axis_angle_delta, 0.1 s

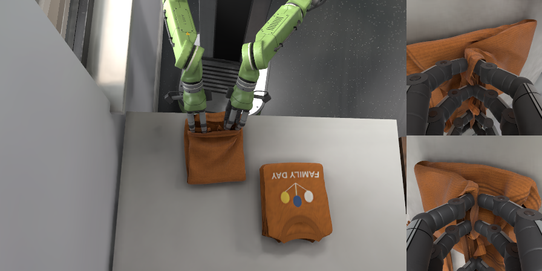R 466 -47 51, 59 19 -79, -77 -18 -62, 0, tips 19 -5 147, 18 10 146, -18 6 147, -18 -10 148. L 442 61 52, 64 -12 -76, 77 18 62, 0, tips 19 2 146, 18 -14 146, -18 -6 148, -18 4 148. Base. Camera 779 22 1203, -24 -4 -97, -17 99 0

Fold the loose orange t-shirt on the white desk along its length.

right position: 0.0 0.0 -0.2; thumb: 0.0 2.4 -1.5; index: 0.0 -3.3 -2.0; middle: 0.0 -3.6 -2.4; ring: 0.0 3.7 -2.4
left position: 0.0 0.0 -0.2; thumb: 0.0 -2.3 -1.5; index: 0.0 3.4 -1.9; middle: 0.0 3.6 -2.5; ring: 0.0 -3.6 -2.6
base: 0.0 0.0 0.0
